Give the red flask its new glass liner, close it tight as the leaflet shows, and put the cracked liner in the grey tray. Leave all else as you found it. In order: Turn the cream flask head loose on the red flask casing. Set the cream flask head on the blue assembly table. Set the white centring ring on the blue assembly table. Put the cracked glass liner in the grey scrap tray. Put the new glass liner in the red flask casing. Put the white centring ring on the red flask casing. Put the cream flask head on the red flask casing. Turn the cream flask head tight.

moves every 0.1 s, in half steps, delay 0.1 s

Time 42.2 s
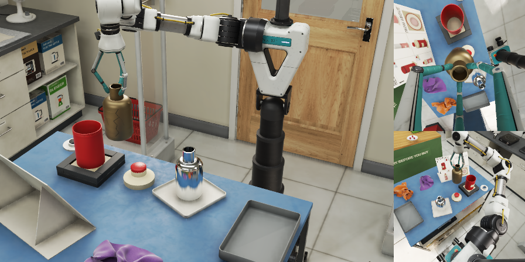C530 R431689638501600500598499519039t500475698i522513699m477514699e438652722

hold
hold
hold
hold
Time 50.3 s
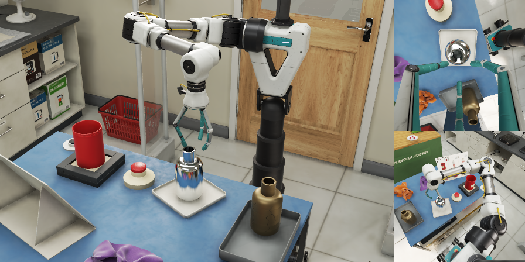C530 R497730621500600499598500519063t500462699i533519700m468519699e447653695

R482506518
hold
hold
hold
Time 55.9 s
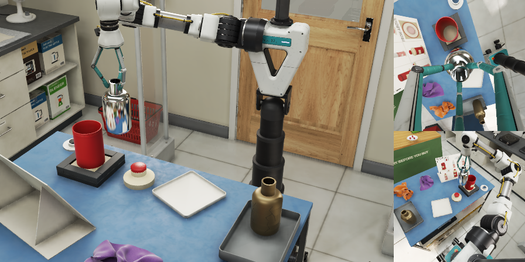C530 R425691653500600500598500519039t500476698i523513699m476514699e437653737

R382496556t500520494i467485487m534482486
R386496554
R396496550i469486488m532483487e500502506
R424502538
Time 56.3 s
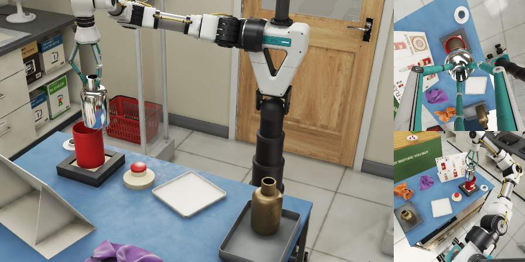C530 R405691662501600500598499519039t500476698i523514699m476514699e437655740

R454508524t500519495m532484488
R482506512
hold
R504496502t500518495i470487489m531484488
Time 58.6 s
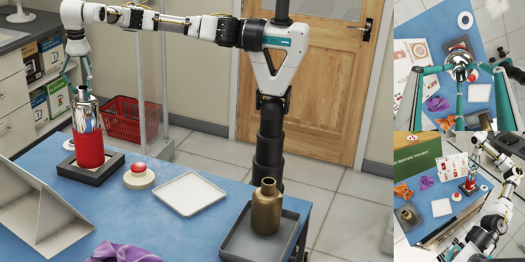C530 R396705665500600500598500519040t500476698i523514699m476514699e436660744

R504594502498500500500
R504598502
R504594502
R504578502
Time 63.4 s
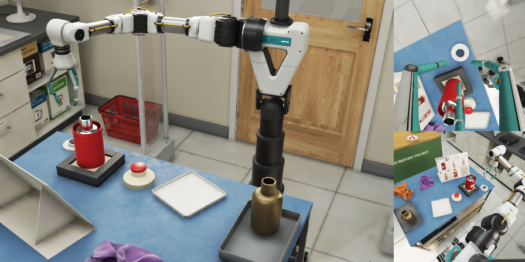C530 R371736708500600500598500519069t500459699i535520699m464520699e441672769

R498622512e500510494
R502624504e496506486
R504622502e492504476
R504614502e490504472
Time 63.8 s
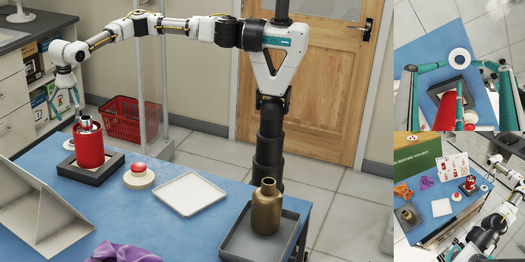C530 R370758710500600500598500519069t500459700i535520699m464520699e441674769

R504590502
R504562502
R506532502
hold
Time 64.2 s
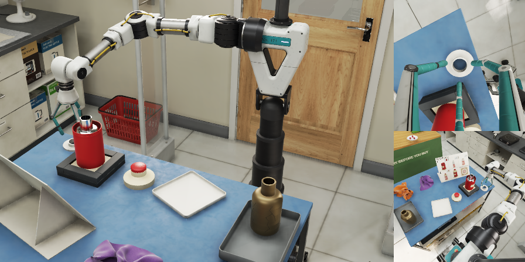C530 R370773710500600500598500519069t500459700i535520699m464520699e440674766

hold
hold
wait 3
R504504502t500503500i497498500m503499500
R504516502t500509499i490494499m511494499
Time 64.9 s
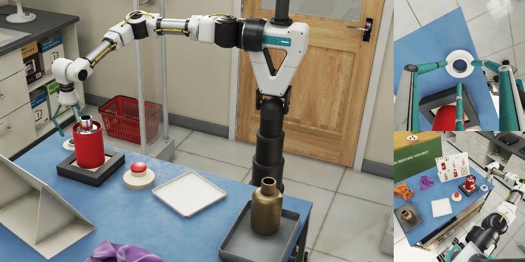C530 R370774710500600500598500519069t500459700i535520699m464520699e440674766

R504532502t500504500i496498500m504498500
R504544500t500497500i503502500m497502500
R506542502i506503501m494504501
R506532502t500497500
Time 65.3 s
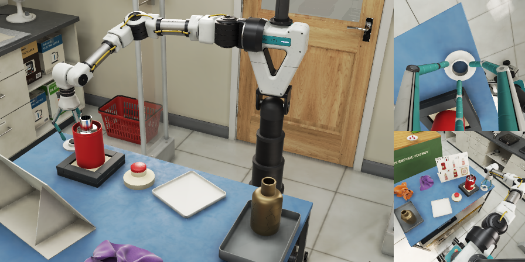C530 R370780710500600500598500519062t500462699i532519699m468519699e439674764

R506516502
hold
R504500502
hold
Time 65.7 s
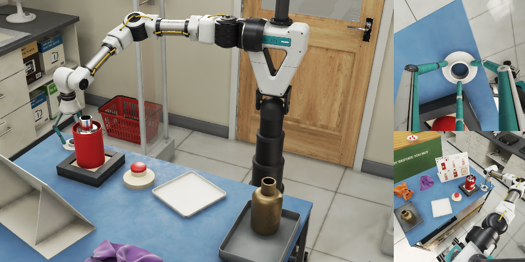C530 R370784710500600500598500519066t500460699i534520700m466520700e439675763

hold
hold
Rt500505500i496498500m504497500
hold
Rt500505500i496498500m504497500
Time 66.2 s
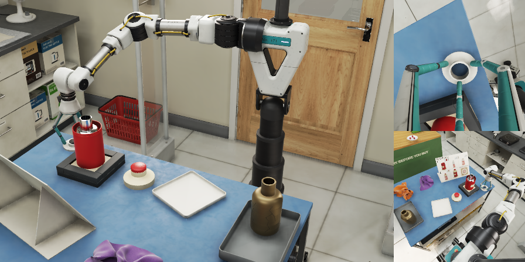C530 R370784710500600500598500519062t500463699i532518700m468519700e439675763

R504496500500498500500t500505500i496497500m505497500
Rt500501500i498499500m502499500
Rt500512497i484491496m516491496
Rt500525492i467481488m532482488
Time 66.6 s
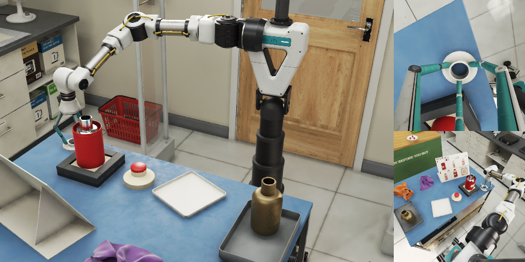C530 R370784710500600500598500520053t500467699i529516700m471516700e439675763

R506492502t500536487i454474479m545474479
R506480502t500532490i457476482m542476482
R504460502500502500500t500529492i459476483m541476483
R504428502t500527492i461477484m538478484
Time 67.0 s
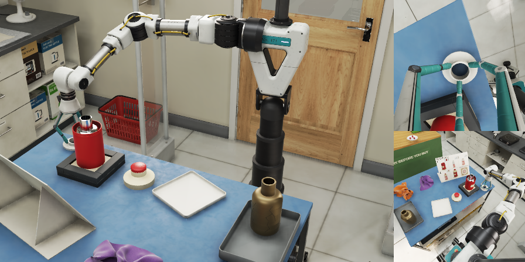C530 R370782710500600500598500520048t500471697i527516699m473516699e439675763

R504398502t500525493i463478485m537479485
R506376502i464480486m536479486
R506366502t500524493
R506362502
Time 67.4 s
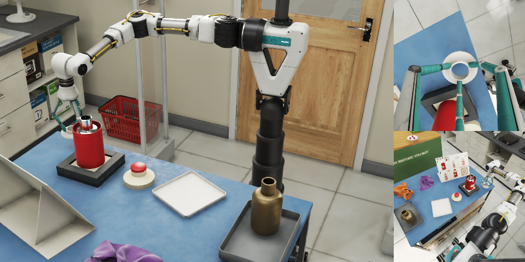C530 R370766710500600499598501519049t500471698i528516699m473516699e441674768

R504362500m536480486e502498498
R504362500e498496490
R508364496e494494482
R516368480
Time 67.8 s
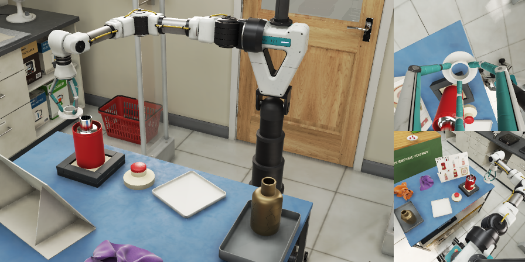C530 R370742710499600499598501519049t500471697i528516699m473516699e442673771

R528378460i463480486
R542402434
R554428412
R564458396
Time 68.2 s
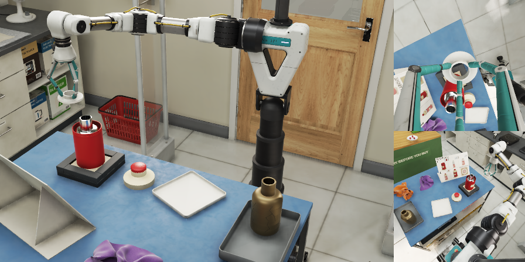C530 R375723702500600499598501519049t500471697i528516699m473516699e440671767

R570478388e486478444
R572492384e488478444
R570496386e490476440
R568500392e490478440
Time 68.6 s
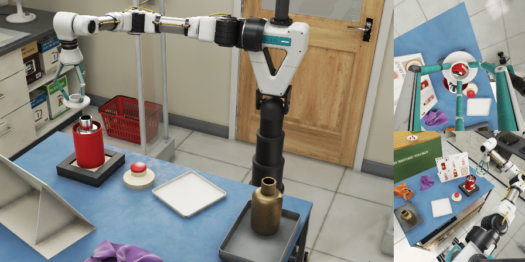C530 R386720683499600500598500519049t500471697i528516699m473516699e438668758

R560502402
R544512430
R528522460
R514520484
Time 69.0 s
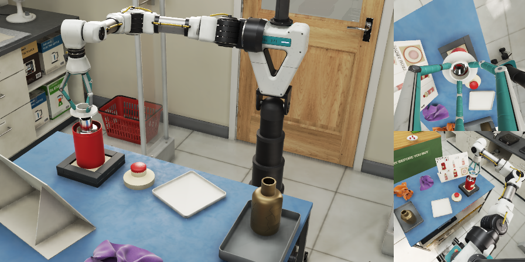C530 R395721667500600500598500519049t500471697i528516699m473516699e436665749

hold
Rt500523494i462481485
hold
hold
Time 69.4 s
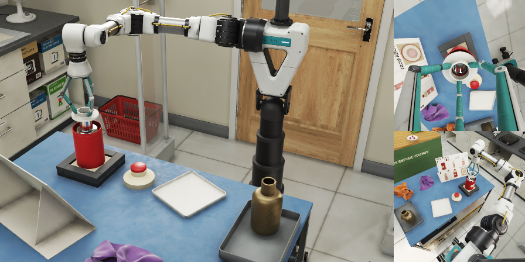C530 R395724666500600500598500519049t500471698i527516699m473516699e436665748

hold
Ri463480486m537481486
hold
hold
R502500502
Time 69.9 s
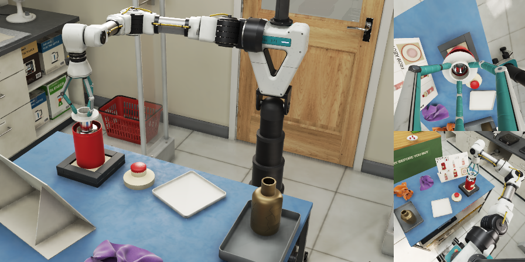C530 R395724666500600500598500519049t500471698i527516699m473516699e436665748

R502504502
R502508502
R502510502
R504510502
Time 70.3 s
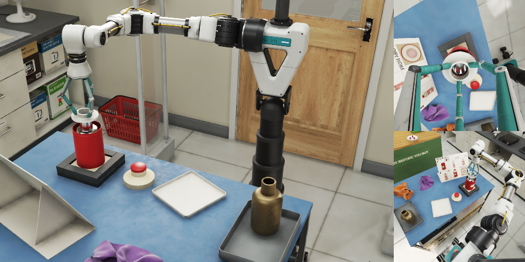C530 R395725666500600500598500519049t500471698i527516699m473516699e436665748

R504510502
hold
Ri463481486m537482486
hold
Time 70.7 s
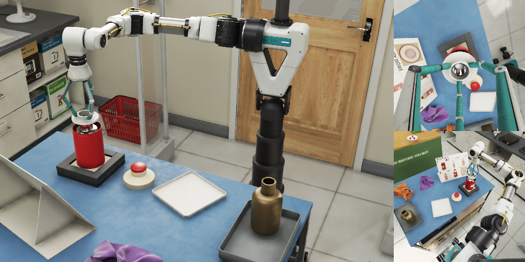C530 R395727666500600500598500519049t500471698i527516699m473516699e436666748

hold
R504512500
R504526500
R504538502
R504542502
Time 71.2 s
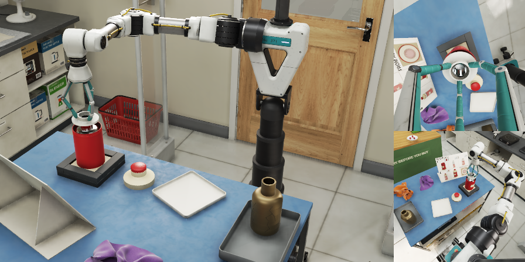C530 R395729666500600500598500519049t500471698i527516699m473516699e436666749

R504536502t500522495
R504528502
R504516502
Ri464482487m536483487
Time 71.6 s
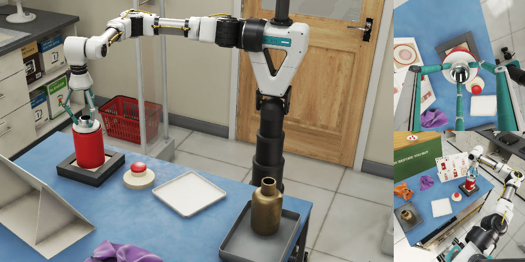C530 R395736666500600500598500519049t500471698i527516699m473516699e436667749

Rt500520495i465483487m535484487
Ri466483488m534484488
Rt500519495i467484488m533485488
hold
Rt500510498i483492495m517492495
Rt500501500i500500501m500500501
Rt500499500i501500500m499500500
Rt500498500i501501500m499501500
R504492500t500498500i501501500m499501500
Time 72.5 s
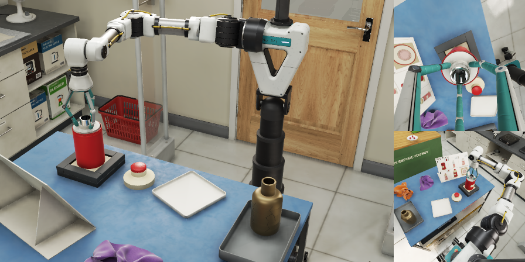C530 R395737666500600500598500519053t500469698i529517699m471517699e436668749

R504480500t500498500i502501500m499501500
R504456500t500491500i507504500m493504500
R504432502t500487501i510505500m490505500
R504424502
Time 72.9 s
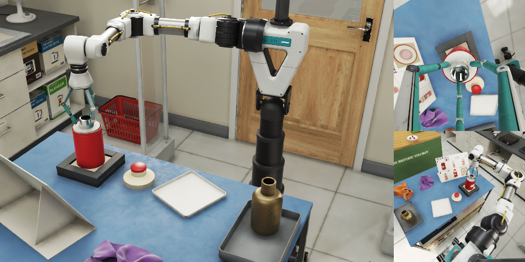C530 R395733666500600500598500519065t500462698i534520699m466520699e436667749

R504434502t500495501
R504454500t500498500
R504474500
hold
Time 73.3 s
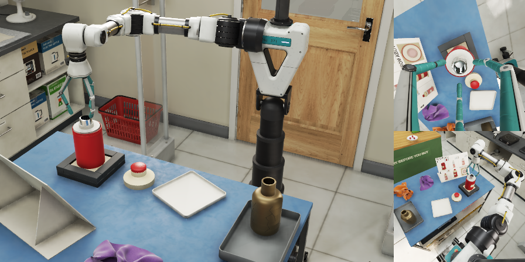C530 R395723666500600500598500519079t500454699i540523699m461523699e436665748

hold
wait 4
R518498496t500495500i505503500m495503500
R536498490t500489500i510506500m490506500
R566496476t500485500i514508500m486508500e500496498
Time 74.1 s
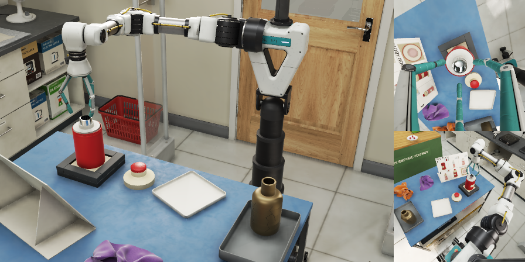C530 R396723666500600500598500519082t500452699i541524699m459524699e436665748

R594496466t500484500i515508500m485508500e500492496
R614496458t500485500i513508500m487508500
R624498454i508505500m492505500
R626498452
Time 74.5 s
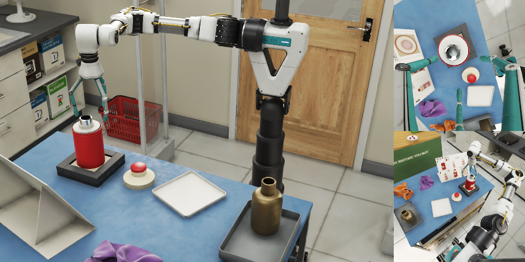C530 R409723660499600500598501519123t500432699i559534700m441534700e436664748

R626504452
R624518454
R616540458
R596568466e498506474
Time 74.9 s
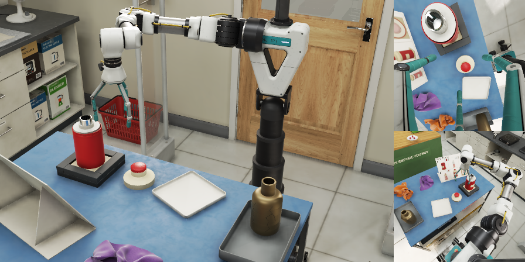C530 R430724652499600500598501519131t500428699i562536700m438536700e436663743

R572594474e498512480
R544614484e498520488
R524626494e498528494
R510626500e498532496
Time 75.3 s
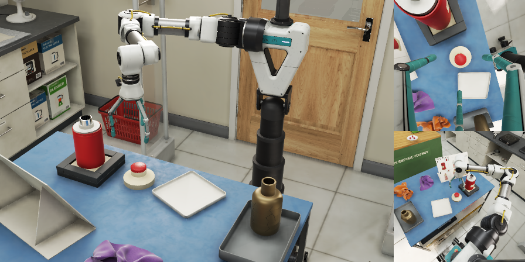C530 R443738647499600500598501519132t500428699i562536700m438536700e436665738

R506620502e500526494
R504596502e498522494
R504568502
R502536502
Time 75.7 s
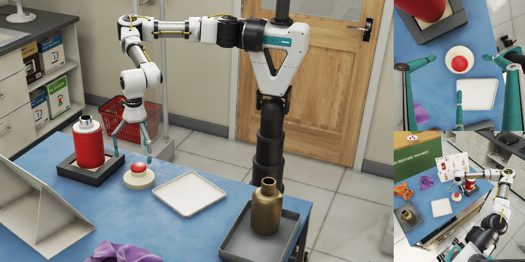C530 R444759646500600500598500519132t500428699i562536700m438536700e435669736

hold
hold
hold
hold
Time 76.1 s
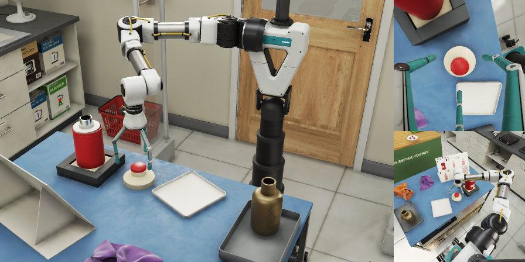C530 R444764646500600500598500519132t500428699i562536700m438536700e435670736

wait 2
R504508500t500504500i497498500m503498500
R504522500t500515501i482490501m517490501
R504546502t500504500i495497500m504497500
R504564502t500496500i504502500m496502500
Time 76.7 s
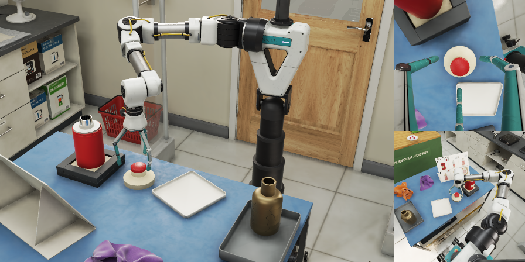C530 R444767646500600500598500519109t500438700i552530700m448530700e435671735

R504578502m491505499
R504580502i505503499
R504566502
R502546502
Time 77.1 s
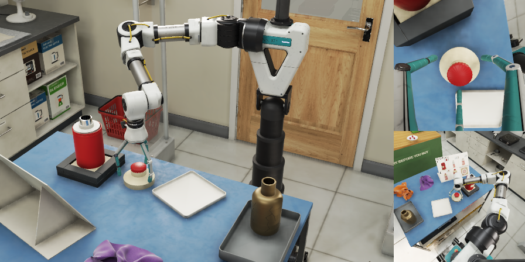C530 R445780646500600500598500519126t500430700i560535700m440535700e436674733

R502524502
hold
hold
hold
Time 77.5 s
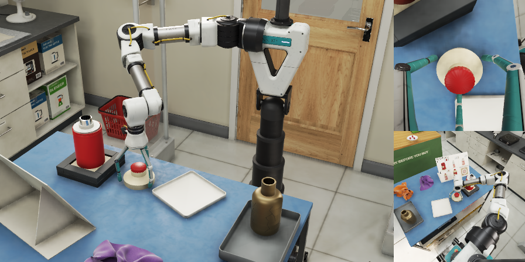C530 R445785646500600500598500519127t500430700i561535699m440535699e436676731

Rt500502500i497498500m503499500
Rt500508500i495497500m504497500
Rt500504500i495497500m505497500
R502496500500498500500t500504500i495497500m504497500
Rt500501500i498499501m502499501
Rt500520499i475486499m524486499
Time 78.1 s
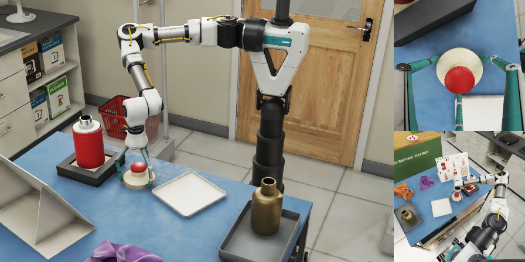C530 R445785647500600500598500519117t500435700i556532699m444532699e436676731

R504498502t500539495i452472492m548473492
R504494502t500551491i436463483m564463483
R504482502t500544494i443466487m557467487
R504460502500502500500t500534497i453471492m546472492
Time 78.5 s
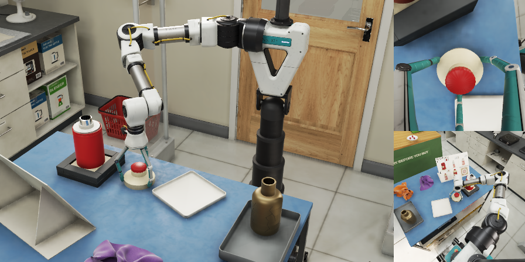C530 R445785646500600500598500520111t500440699i554533699m446532700e436676731

R502426500t500524499i465477496m535478496e498476518
R504394500t500517500i473482498m527483498e498468524
R504372500t500514500i478485499m522486499e498466526
R504364502t500514500i479487499m521487499e500470526
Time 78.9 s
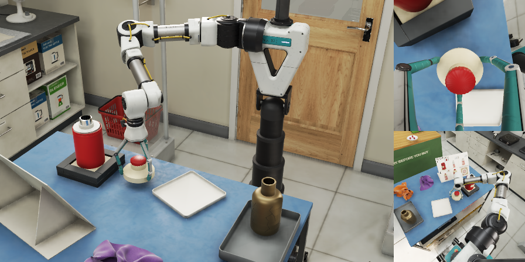C530 R444775646500600500598500519112t500439699i554532699m445532700e435673734

R504362502t500518500i473484498m527485498e500472522
R504360502t500521500i470483498m529483498e502468514
R502360502m530483498
R498360504i469483497
